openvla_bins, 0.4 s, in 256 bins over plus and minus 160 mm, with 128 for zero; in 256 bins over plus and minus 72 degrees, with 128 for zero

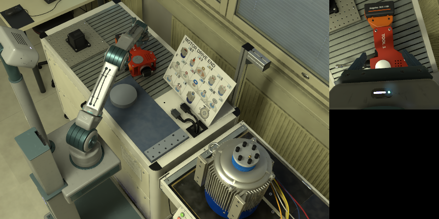R -164 -369 2300, -16 23 96, 92 -31 23, 105. Base. Camera 1798, 2 -59 -81

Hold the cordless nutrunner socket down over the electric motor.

136 118 86 128 128 128 243 128 128 128
